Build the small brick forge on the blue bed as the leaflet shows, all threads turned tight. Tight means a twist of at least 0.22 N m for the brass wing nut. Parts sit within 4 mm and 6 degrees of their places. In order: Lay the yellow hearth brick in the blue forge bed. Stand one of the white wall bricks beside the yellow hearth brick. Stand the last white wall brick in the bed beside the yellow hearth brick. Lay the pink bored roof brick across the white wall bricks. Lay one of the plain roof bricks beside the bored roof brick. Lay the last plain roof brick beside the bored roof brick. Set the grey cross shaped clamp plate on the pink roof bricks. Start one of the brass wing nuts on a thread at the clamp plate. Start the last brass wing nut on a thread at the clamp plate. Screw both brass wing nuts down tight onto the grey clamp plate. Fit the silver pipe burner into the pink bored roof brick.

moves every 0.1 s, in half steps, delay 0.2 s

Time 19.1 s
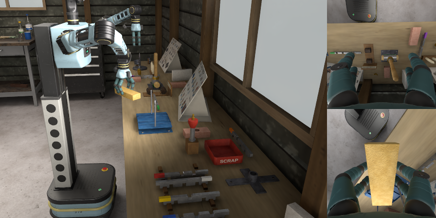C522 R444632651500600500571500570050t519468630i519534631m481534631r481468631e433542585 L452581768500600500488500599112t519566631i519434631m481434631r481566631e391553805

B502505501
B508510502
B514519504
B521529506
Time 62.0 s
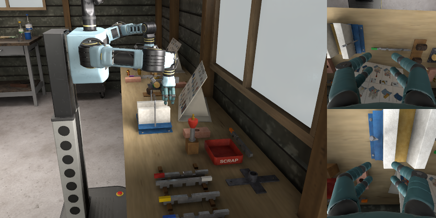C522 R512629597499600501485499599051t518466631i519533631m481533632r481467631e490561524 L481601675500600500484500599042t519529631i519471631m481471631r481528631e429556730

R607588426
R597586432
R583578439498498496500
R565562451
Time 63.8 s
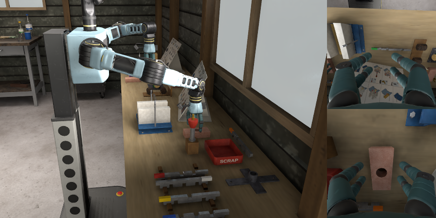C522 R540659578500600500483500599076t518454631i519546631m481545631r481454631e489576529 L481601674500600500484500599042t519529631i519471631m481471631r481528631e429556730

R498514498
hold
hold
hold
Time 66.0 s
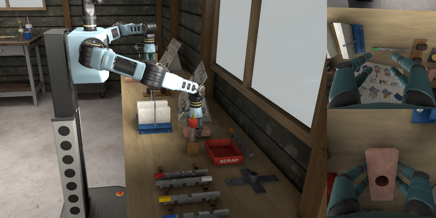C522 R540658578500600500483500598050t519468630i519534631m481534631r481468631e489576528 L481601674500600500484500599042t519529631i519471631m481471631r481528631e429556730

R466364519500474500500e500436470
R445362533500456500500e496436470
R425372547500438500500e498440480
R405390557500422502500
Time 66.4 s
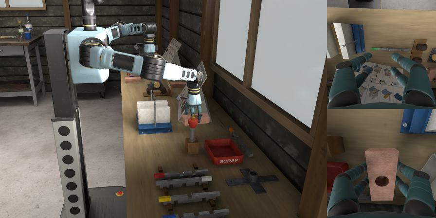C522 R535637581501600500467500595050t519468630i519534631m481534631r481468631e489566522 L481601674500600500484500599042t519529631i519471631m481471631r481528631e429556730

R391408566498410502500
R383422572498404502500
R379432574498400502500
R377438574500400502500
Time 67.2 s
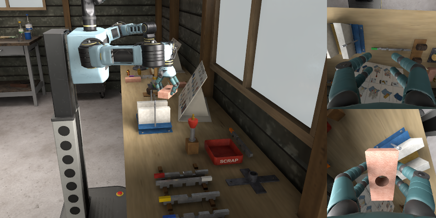C522 R499615604501600500402501519050t519468630i519534631m481534631r481468631e490554527 L481601674500600500484500599042t519529631i519471631m481471631r481528631e429556730

R431558541500442500500
R458570525500466500500
R476564510502482500500
R488544502
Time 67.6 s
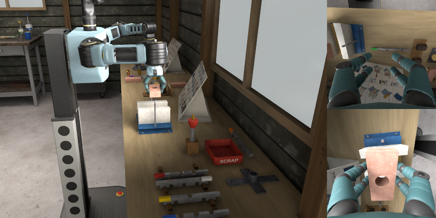C522 R489622611501600499401501488050t519468630i519534631m481534631r481468631e493557535 L481601675500600500484500599042t519529631i519471631m481471631r481528631e429556730

R494524500
R496510498
hold
R498500498
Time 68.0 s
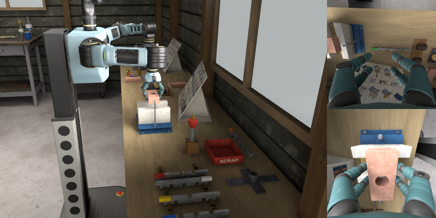C522 R487628611501600500401501485050t519468630i519534631m481534631r481468631e493560536 L481601674500600500484500599042t519529631i519471631m481471631r481528631e429556730

hold
hold
R502512500500500502500
R504524500
R504534500
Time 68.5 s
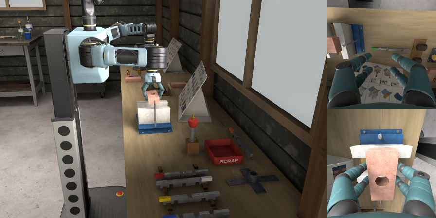C522 R487628611500600500401500485050t519468630i519534631m481534631r481468631e493560536 L481601675500600500484500599042t519529631i519471631m481471631r481528631e429556730

R502534498
R498530498
R498522498
R498514498
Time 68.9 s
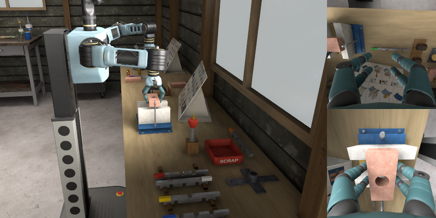C522 R488634612500600500401500485050t519468630i519534631m481534631r481468631e493563537 L481601675500600500484500599042t519529631i519471631m481471631r481528631e429556730

hold
hold
hold
hold
Rt500517496i500472493m500473493r500526493
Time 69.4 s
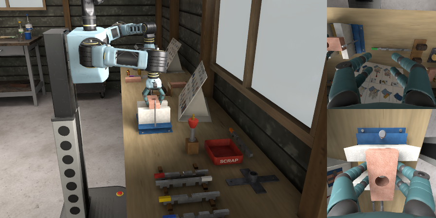C522 R488635612500600500401500485051t519467630i519535631m481535631r481467631e493564537 L481601675500600500484500599042t519529631i519471631m481471631r481528631e429556730

Rt500499500i500499500m500499500r500499500
R498500498t500498500i500502500m500502500r500498500
Rt500496500i500504500m500504500r500496500
R498498498t500493500i500507500m500507500r500493500
R498492496t500492501i500507500m500507500r500492500
R500474492t500495501i500503500m500503500r500495500e500482494
R500454484e500468484
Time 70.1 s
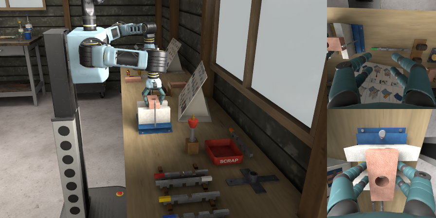C522 R488635612500600500401500485061t519462630i519540631m481540631r481462631e493564537 L481601675500600500484500599042t519529631i519471631m481471631r481528631e429556730

R503432460e493462458
R505420436i500499500e483460430 Le502498500
R509424414e475466412
R511438406t500494500i500506500m500506500r500493500e467470405 L498500496
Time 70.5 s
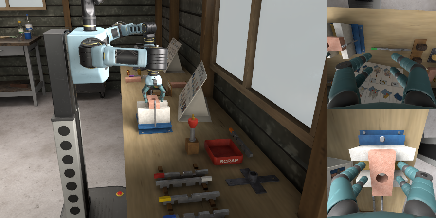C522 R489626607500600500401500485067t519459631i519542631m481542631r481459631e492559531 L481601675500600500484500599042t519529631i519471631m481471631r481528631e429556730

R509456414t500482500i500518500m500518500r500481500
R507468430t500476500i500524500m500524500r500476500
R503478454
R502488474
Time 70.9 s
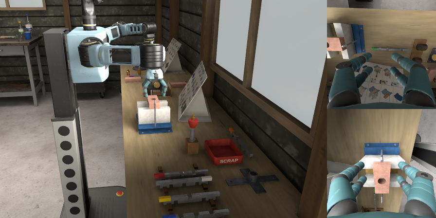C522 R490618594500600501401500485086t519448632i519551632m481551632r481449632e486555517 L481601674500600500484500599042t519529631i519471631m481471631r481528631e429556730

hold
hold
hold
hold
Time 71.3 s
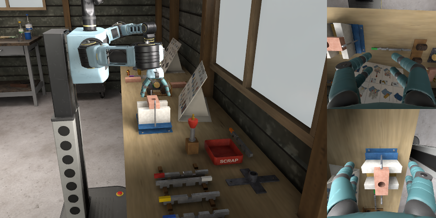C522 R491616590500600500401500485111t519434631i519566631m481566631r481434631e485554514 L481601674500600500484500599042t519529631i519471631m481471631r481528631e429556730

B497505500
B493513500
R496498500 B487523500
B482532501
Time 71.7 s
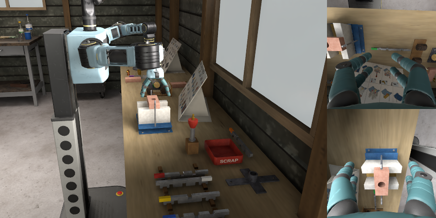C522 R489616592499600501401499485111t519434631i519566631m481566631r481434631e483554516 L479601676500600500484500599042t519529631i519471631m481471631r481528631e427556732

B477540501
B474547501
B471553501
B468558501
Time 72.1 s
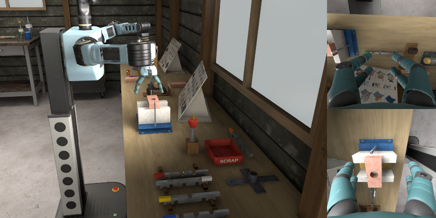C522 R479616606500600500401500485111t519434631i519566631m481566631r481434631e473554530 L468601691500600500484500599042t519529631i519471631m481471631r481528631e416556746

B466560501
B465561501
B466561501
B467560501
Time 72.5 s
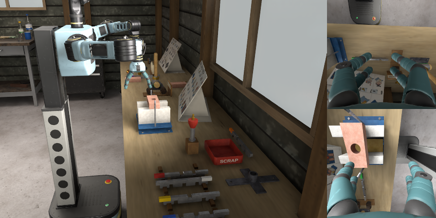C522 R462616629500600500401500485111t519434631i519566631m481566631r481434631e456554553 L451601713500600500483500599042t519529631i519471631m481471631r481528631e399556768

B469556501
B471551501
B475545501
B479538501
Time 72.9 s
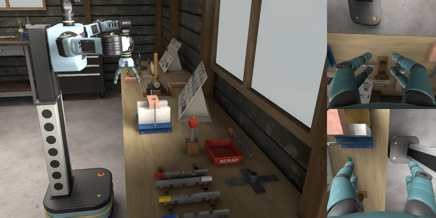C522 R446616651500600500401500484111t519434631i519566631m481566631r481434631e440554575 L435601736500600500483500599042t519529631i519471631m481471631r481528631e383556790

B483529501
B488520501
B494511500
B500505500
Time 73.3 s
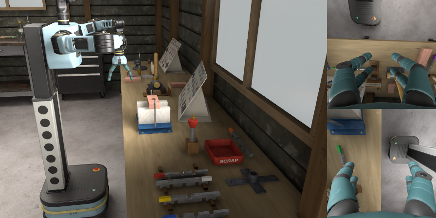C522 R436616664500600500401500484111t519434631i519566631m481566631r481434631e431554586 L425601748500600500483500598042t519529631i519471631m481471631r481528631e373556802

B507506500
B514512500
B521520500
B526526500
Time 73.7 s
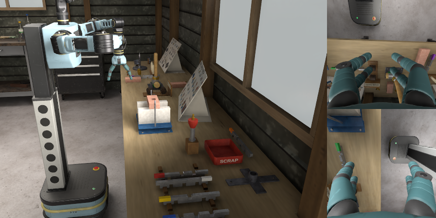C522 R438616665500600501401500484111t519434631i519566631m481566631r481434631e433554590 L427601749500600500483500598042t519529631i519471631m481471631r481528631e375556805

B532532501
B537537501
B542542501
B546545500
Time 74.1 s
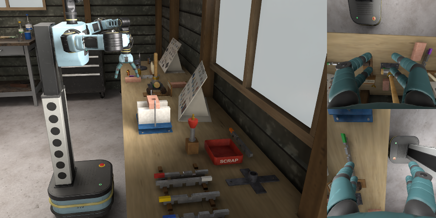C522 R449616680500600500401500484111t519434631i519566631m481566631r481434631e444554605 L438601765500600500482500598042t519529631i519471631m481471631r481528631e385556819

B549548500
B551550501
B552551501
B552551501
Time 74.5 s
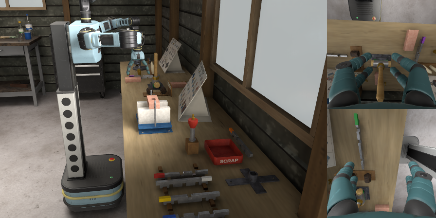C522 R468616706500600500401500484111t519434631i519566631m481566631r481434631e461554627 L457601790500600500482500598042t519529631i519471631m481471631r481528631e402556842

B551550501
B550549501
B548547501
B544543500
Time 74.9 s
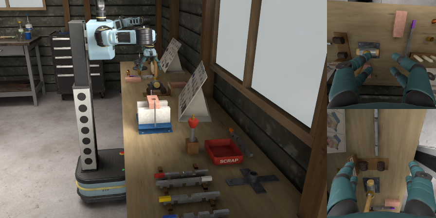C522 R486616730500600500401500484111t519434631i519566631m481566631r481434631e479554651 L474601814500600500482500598042t519529631i519471631m481471631r481528631e419556866

B540539500
B535534500
B529529501
B523523501
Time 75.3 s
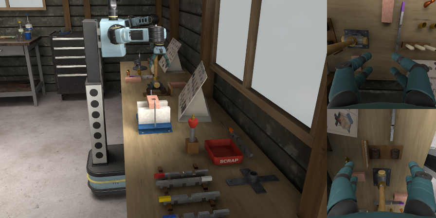C522 R498616747500600500401500483111t519434631i519566631m481566631r481434631e493554670 L487601831500600500482500598042t519529631i519471631m481471631r481528631e433556885

B517517500
B510510500
hold
hold
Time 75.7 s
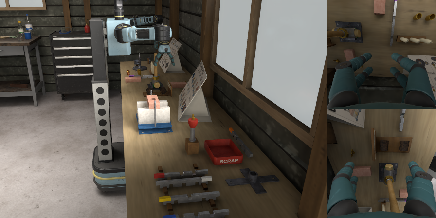C522 R505616756500600500401500483111t519434631i519566631m481566631r481434631e499554678 L493601840500600500482500598042t519529631i519471631m481471631r481528631e440556893

hold
hold
hold
R512512516
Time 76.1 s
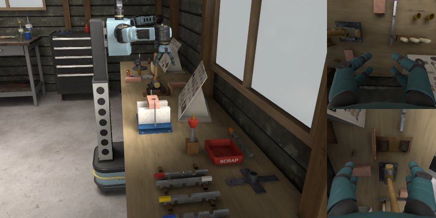C522 R504616755500600500401500483111t519434631i519566631m481566631r481434631e500554679 L492601839500600500482500598042t519529631i519471631m481471631r481528631e439556893

R520524528
R537544547
R549558563
R563572579
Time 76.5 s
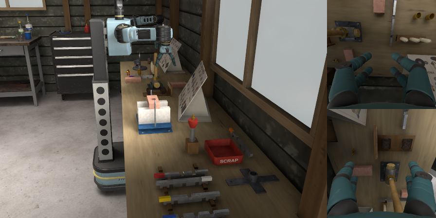C522 R507619759499600500401499483111t519434631i519566631m481566631r481434631e502556683 L492601839500600500482500598042t519529631i519471631m481471631r481528631e440556893

R571580589
R575584593
R573584591
R565574581
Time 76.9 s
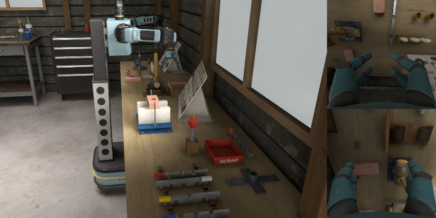C522 R520633774498600499401498483111t519434631i519566631m481566631r481434631e507562698 L493601839500600500482500598042t519529631i519471631m481471631r481528631e440556893

R557564571
R545550555
R535538541e495520562
R520524526
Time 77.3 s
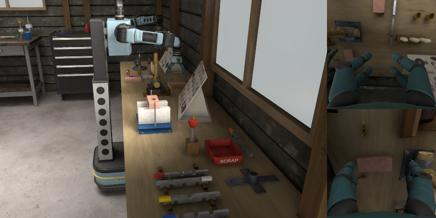C522 R528643785499600499401498483111t519434631i519566631m481566631r481434631e507570714 L493601839500600500482500598042t519529631i519471631m481471631r481528631e440556894

R512514514
hold
hold
hold
